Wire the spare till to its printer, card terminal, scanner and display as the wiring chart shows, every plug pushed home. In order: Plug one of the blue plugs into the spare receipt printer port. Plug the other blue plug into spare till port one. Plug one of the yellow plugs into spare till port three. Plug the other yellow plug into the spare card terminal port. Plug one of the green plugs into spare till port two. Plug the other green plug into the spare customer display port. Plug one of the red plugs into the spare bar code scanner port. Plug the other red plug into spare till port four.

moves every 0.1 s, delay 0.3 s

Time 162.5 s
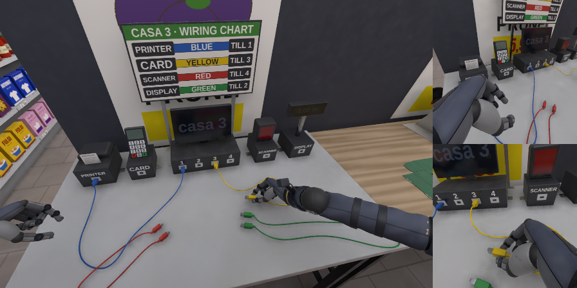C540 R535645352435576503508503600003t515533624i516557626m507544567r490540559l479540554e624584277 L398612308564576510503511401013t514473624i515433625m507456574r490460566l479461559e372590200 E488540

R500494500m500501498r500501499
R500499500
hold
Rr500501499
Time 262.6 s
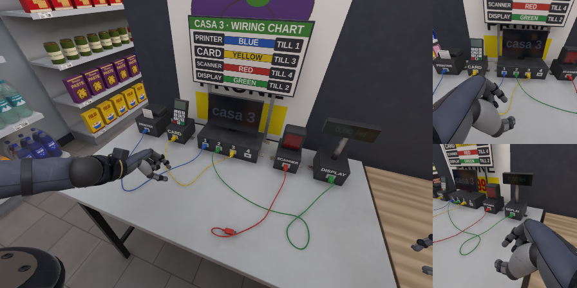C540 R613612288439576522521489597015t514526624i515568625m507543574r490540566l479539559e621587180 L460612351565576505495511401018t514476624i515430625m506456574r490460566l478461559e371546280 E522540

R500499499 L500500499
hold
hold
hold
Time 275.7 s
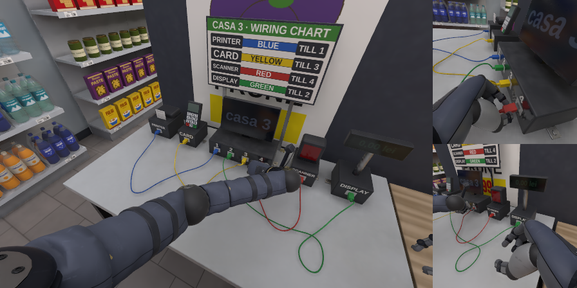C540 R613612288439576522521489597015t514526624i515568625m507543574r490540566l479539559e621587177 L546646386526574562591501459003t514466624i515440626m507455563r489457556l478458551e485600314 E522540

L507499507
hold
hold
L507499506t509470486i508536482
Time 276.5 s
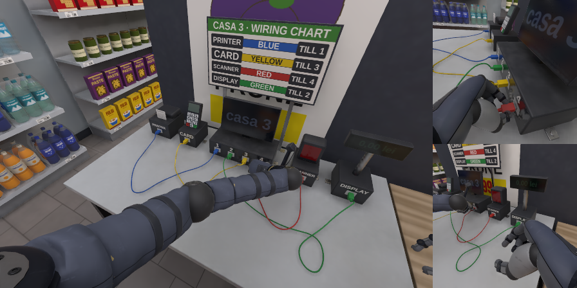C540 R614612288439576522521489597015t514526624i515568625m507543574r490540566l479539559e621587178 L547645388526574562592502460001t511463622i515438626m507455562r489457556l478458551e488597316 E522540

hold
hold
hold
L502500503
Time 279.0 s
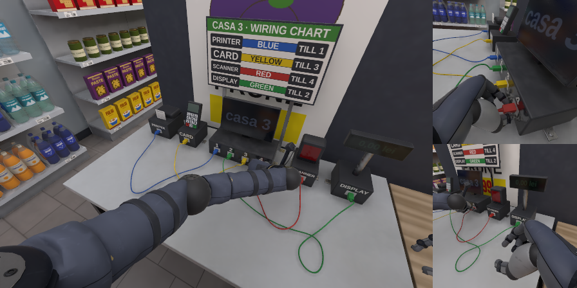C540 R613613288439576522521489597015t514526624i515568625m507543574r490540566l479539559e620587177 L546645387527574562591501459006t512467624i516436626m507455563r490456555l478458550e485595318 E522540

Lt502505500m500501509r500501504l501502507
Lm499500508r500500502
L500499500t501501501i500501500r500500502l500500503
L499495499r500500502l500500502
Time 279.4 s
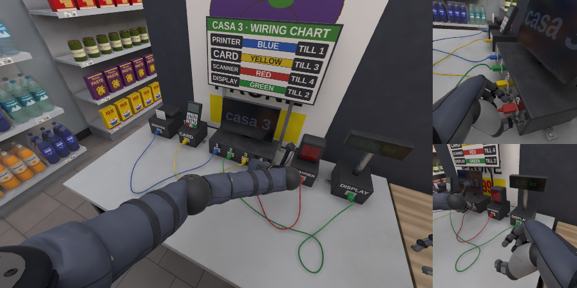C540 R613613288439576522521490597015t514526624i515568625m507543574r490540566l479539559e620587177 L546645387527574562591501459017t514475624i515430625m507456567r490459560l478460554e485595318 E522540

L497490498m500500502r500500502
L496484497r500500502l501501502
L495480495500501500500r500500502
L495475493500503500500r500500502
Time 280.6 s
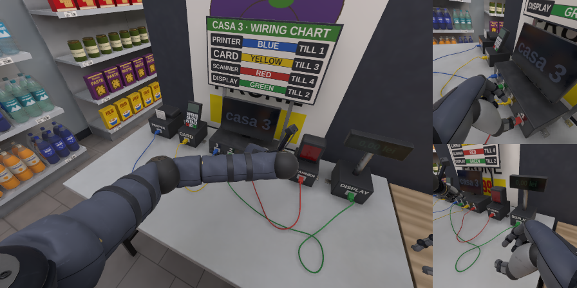C540 R613612288439576522521489597015t514526624i515568625m507543574r490540566l479539559e620587177 L540617377539573556581501442018t515476625i515430625m506457574r490460566l479461559e463588329 E522540

hold
hold
hold
L500500500
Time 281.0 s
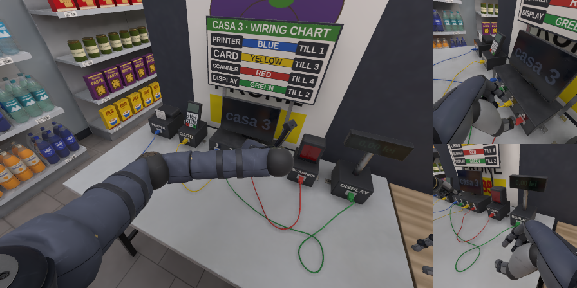C540 R613612288439576522521489597015t514526624i515568625m507543574r490540566l479539559e620587177 L539613375542573554578501437018t515476625i515430625m506457574r490460566l479461559e460587330 E522540

hold
L501500500
hold
hold
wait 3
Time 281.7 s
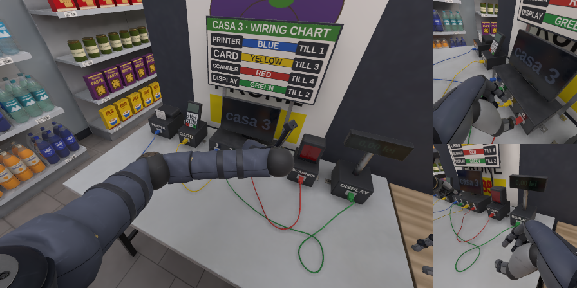C540 R613612288439576522521490597015t514526624i515568625m507543574r490540566l479539559e620587177 L539613375542573554578501437018t515476625i515430625m506457574r490460566l479461559e460587330 E522540

hold
hold
hold
hold
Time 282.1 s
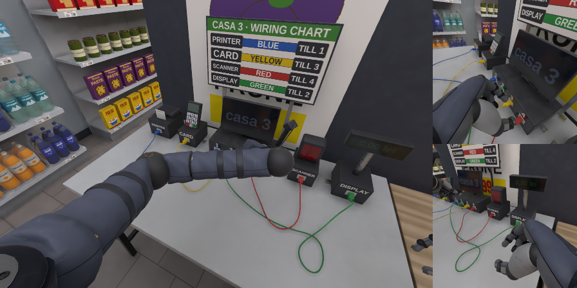C540 R613612288439576522521490597015t514526624i515568625m507543574r490540566l479539559e620587177 L539613375542573554578501437018t515476625i515430625m506457574r490460566l479461559e460587330 E522540

hold
hold
hold
hold
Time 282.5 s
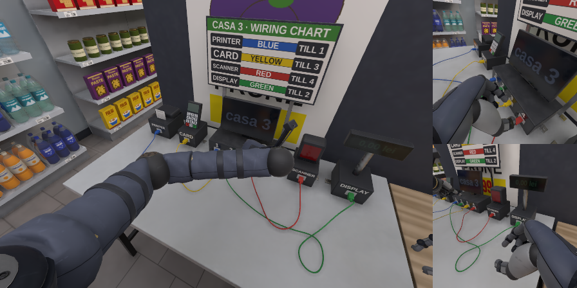C540 R613612288439576522521490597015t514526624i515568625m507543574r490540566l479539559e620587177 L539613375542573554578501437018t515476625i515430625m506457574r490460566l479461559e460587330 E522540

done
